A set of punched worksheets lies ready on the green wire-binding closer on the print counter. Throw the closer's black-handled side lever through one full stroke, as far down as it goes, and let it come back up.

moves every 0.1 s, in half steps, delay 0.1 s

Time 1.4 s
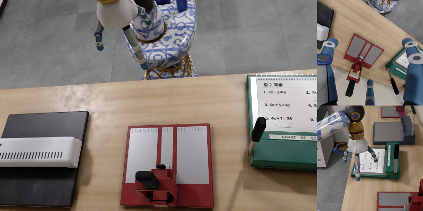C561 R461620360500600499600500495142t500418647i571541647m429541647e451599430

hold
R514502498498502500500t500506500i495497500m505497500
R538506494494504498500t500512500i490494500m510494500
R564510488490506498500t500511500i490494500m510494500
R586514484486510498500t500509499i491495499m509495499
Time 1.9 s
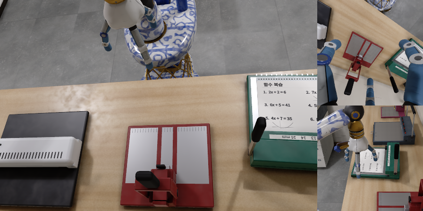C561 R467621359501600496600499493130t500427647i563537647m437537647e452598431

R598518482482512498500t500506500i491495500m509495500
R600518484480512496500t500505500i490495500m510495500
R600518484480514496500t500506500i490494500m510494500
R600520482480514496500t500507500i490494500m510494500
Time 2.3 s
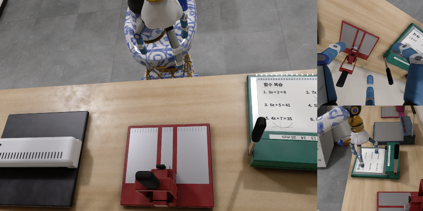C561 R488625355502599483599496484108t500435647i552530647m448530647e457598433

R600522480478514494500t500508500i490494500m510494500
R600522482476516494500t500508500i496498500m504498500
R598520482474518496500t500508500i496498500m504498500
R596522480470518496500t500508500i497498500m503498500
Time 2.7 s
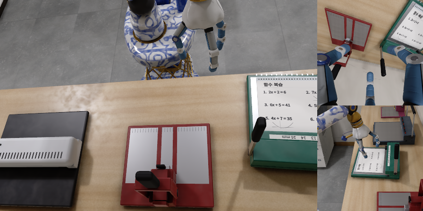C561 R510630351502595468596489474087t500444647i543525647m457525647e464598433

R588524482468520494500t500499500i499499500m501499500
R576524486470520494500t500508499i485491497m515491497
R564522486470520494500t500503500i499499500m501499500
R552522486468520494500t500505500
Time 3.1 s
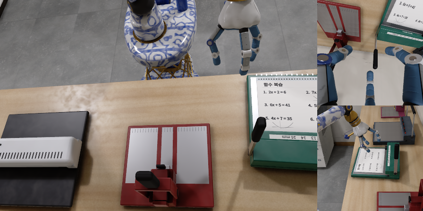C561 R529635347498585448591479463072t500451646i536521646m464521646e472600434

R536518490470518494500
R522514494474516494500i503502500m497502500
R514512496480512496500
R506510498486510498500
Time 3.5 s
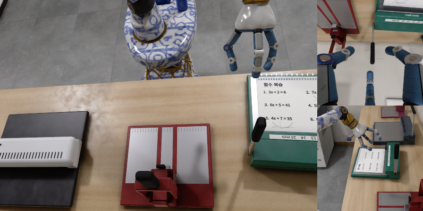C561 R536638344494573432584467457076t500453647i540523647m460523647e476600437

R502506498490506498500
hold
hold
hold
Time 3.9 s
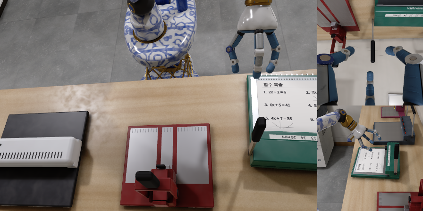C561 R537639344492569428582464456077t500453647i540523647m460523647e477600438

hold
R498500500
hold
R498500500
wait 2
R500498494
R502494470500502500500t500501500i499500500m501500500
R504492444t500502500i498499500m502499500
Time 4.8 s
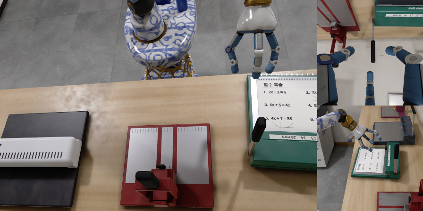C561 R536639343492569428582464456077t500453647i540523647m460523647e477600438

R506490422t500506499i492495499m508495499
R506488412t500502500i498499500m502499500
R498492408t500505499i494496499m506496499
R494498408t500514497i484491496m516491496
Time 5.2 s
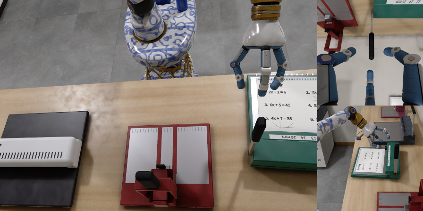C561 R537637328491570429582464454067t500457646i536521646m464520646e484608426

R490516422t500504500i498499500m503499500
R492536444t500508499i490495498m510495498
R496544470t500498502i502501502m498501502
R500548490t500505501i498499501m501499501
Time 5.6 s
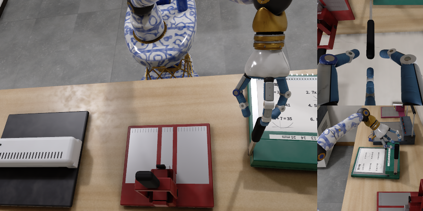C561 R536641311491570429582464455051t500465645i528517645m472517645e489620414

R500538502t500508501i499499502m501499502
R500526506t500511500i495497501m505497501
R500514504t500511500i491495500m509494500
R500504504i490494500m499500500
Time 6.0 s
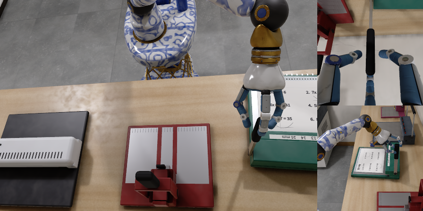C561 R536649310491569428582464455041t500473646i526515647m474515647e487618415

Ri496497500m498501500
Rt500503500i496497500
Rt500507498i492495496m512493496
R500500500t500516492i479488487m526485488
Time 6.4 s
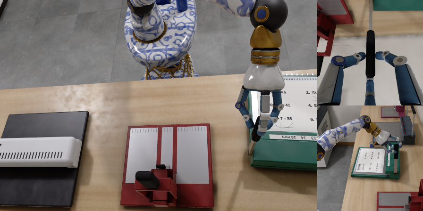C561 R536650311491569428582464455031t500480646i518511647m474515647e487617416

Rt500526484i468481475m537479476
Rt500523486i471483478m531483480
Rt500519489i474485482m525486485
R502500508
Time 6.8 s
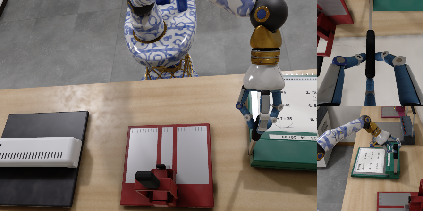C561 R536650311491569429582464455021t500484645i516509645m481511645e487618416

R504500524496500500500
R506504546494500502500i475484482
R508510566492500502500
R510518580490500502500t500520488i474482481m525486485
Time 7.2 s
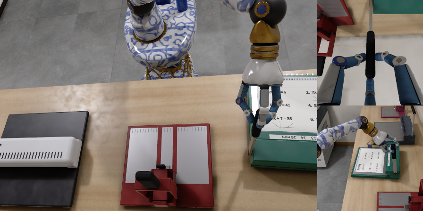C561 R536650316491568427582463456021t500484645i515509645m482510645e486613420

R510528588490500502500t500521488
R512538590490500502500i474482480m522488487
R512546586490500500500t501524485i470480476m524487485
R510554578490500500500t501527482i468478471m525486483
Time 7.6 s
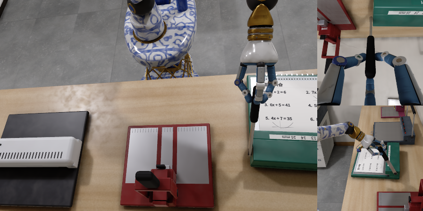C561 R538657334490561421583461459018t500484645i515509645m486508642e483604435

R510562572492502502500t501528481i466477469m525486484
R508566564492502502500t501528481i467476469m523487486
R508566552492500502500t501528481m521488488
R506558542494500502500t501528480i467475468m519489490
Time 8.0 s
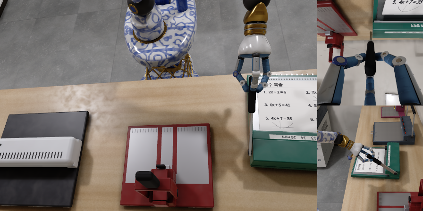C561 R540670349490554416583458463014t500484645i515509645m489506640e485602442

R504550532496500500500t501529480m518491492
R504542522498500500500t501529480i467475467m516491493
R502530516t501529479i466474466m515492493
R502518510502500500500t501529479m514492495
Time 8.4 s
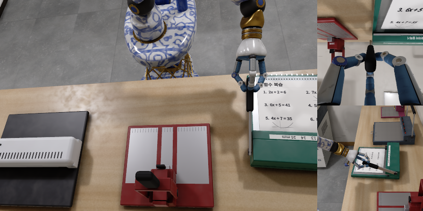C561 R541681355490549413583456465013t500484645i515509645m491505639e490604442

Rt502530478i466473465m514493495
R502508506t502530478i466473464m513493495
Rt502529479i467472464m514492494
Rt502529478i467471463
R502494502t502530478m513493495
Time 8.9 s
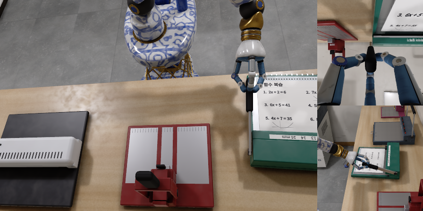C561 R541683355490548413583456466014t500485644i515510645m490506640e490604442

R500474494508500500500t502530478m512493496
R498446480510500500500t501517491i479485485m506497499
R496424464514500498500t500501500i499500500m500501500
R496414448514500498500t500499500i500501500m499501500
